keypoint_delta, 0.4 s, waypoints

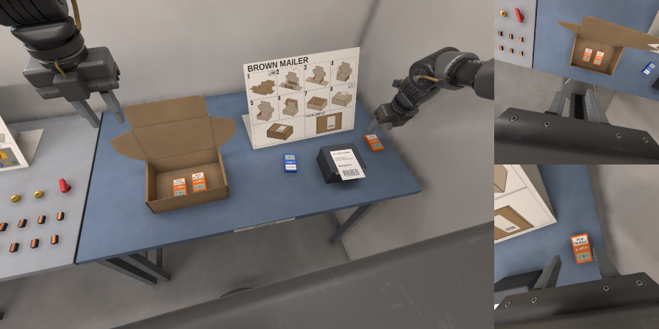R 477 619 587, 1 98 21, 99 -4 16, 60. L -265 315 324, 0 100 0, 97 0 25, 34. Base. Head -14 55. Camera 1528, 0 82 57, 100 0 0

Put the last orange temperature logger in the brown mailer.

R504503502502500501502498501 L499500500 B500500500
